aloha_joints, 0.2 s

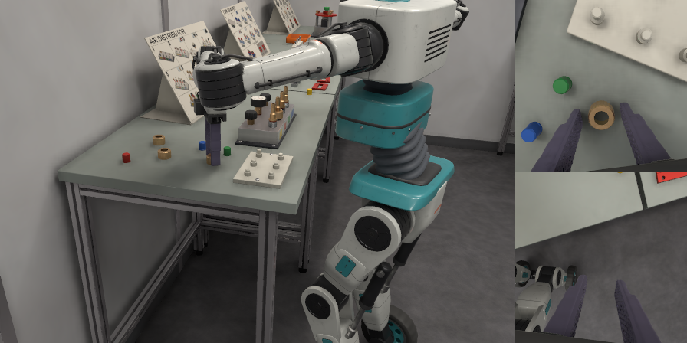R joints 120 92 -99 127 -78 107 39, 299 -399 1028, 0 0 -100, -5 -100 0, 40. L joints 71 71 -79 120 81 -87 -79, 375 316 879, 0 0 -100, -79 61 0, 54. Torso joints 368. Base. Camera -396 1185 1390, 53 -73 -43, -81 -59 2
[1.244, 1.242, -1.385, 2.100, 1.419, -1.519, -1.371, 0.42, 2.091, 1.613, -1.726, 2.209, -1.364, 1.873, 0.676, 0.31, 0.368, 0.000, 0.000, 0.000]

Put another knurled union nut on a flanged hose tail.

[1.238, 1.242, -1.387, 2.101, 1.412, -1.512, -1.370, 0.42, 2.091, 1.614, -1.726, 2.209, -1.364, 1.873, 0.676, 0.31, 0.368, 0.000, 0.000, 0.000]
